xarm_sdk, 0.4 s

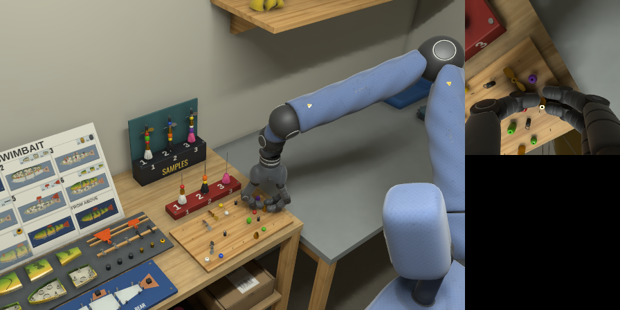R 649 -114 897, 0 -1 -100, -53 -85 0, 4, tips 0 -15 159, 15 9 159, -15 15 160. Base. Camera -211 671 1937, 65 -49 -59, -57 -82 5
arm.set_servo_cartesian([648.9, -114.4, 897.0, 179.8, -0.3, -32.2])
arm.set_gripper_position(25)
arm.move_thumb(0.0, -15.2, 158.6)
arm.move_index(15.2, 8.9, 159.2)
arm.move_middle(-15.2, 14.6, 160.5)
base.move(0.0, 0.0, 0.0)

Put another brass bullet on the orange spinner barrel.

arm.set_servo_cartesian([653.7, -110.7, 918.6, 179.8, -0.3, -32.2])
arm.set_gripper_position(0)
arm.move_thumb(0.0, -12.7, 157.1)
arm.move_index(15.2, 9.0, 159.4)
arm.move_middle(-15.2, 10.7, 158.5)
base.move(-0.1, 0.1, 0.0)
